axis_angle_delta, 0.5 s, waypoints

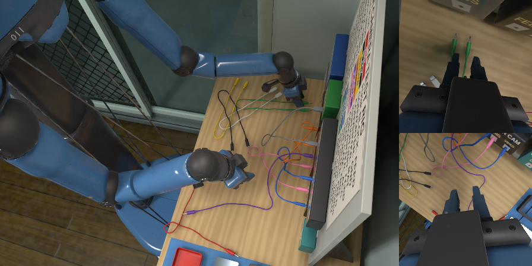R 485 -44 245, 33 35 -88, 72 -70 0, 28. L 594 346 64, 34 4 -94, 13 -99 0, 25. Base. Camera 599 -380 1156, -27 41 -87, 95 28 -16

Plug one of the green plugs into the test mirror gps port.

right position: 0.0 0.0 0.0
left position: 1.9 -0.4 -4.6; rotation: -0.02 -0.06 1.00 0.5
base: 0.0 0.0 0.0
